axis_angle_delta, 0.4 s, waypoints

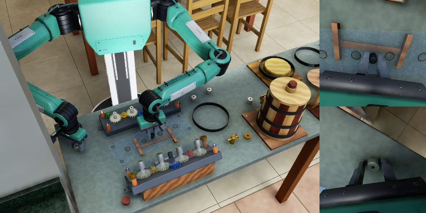R 592 -259 21, 0 0 -100, -64 -77 0, 39. L 610 63 33, 1 0 -100, 17 -98 0, 17. Base. Camera 1423 -75 1092, -67 14 -73, 21 98 -1

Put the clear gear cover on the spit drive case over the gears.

right position: 0.0 0.0 0.0
left position: 0.0 -0.1 1.0; rotation: -0.39 0.92 -0.01 0.2; gripper: 0.0
base: 0.0 0.0 0.0
